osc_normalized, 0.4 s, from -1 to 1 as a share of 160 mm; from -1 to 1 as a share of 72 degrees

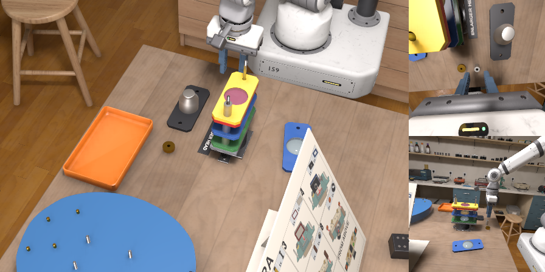R 371 -98 76, 1 0 -100, -4 -100 0, 32. Camera 1325 142 1011, -61 -19 -76, -32 95 2

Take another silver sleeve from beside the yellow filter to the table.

[0.179, 0.045, 0.561, 0.000, 0.000, 0.000, 0.42]
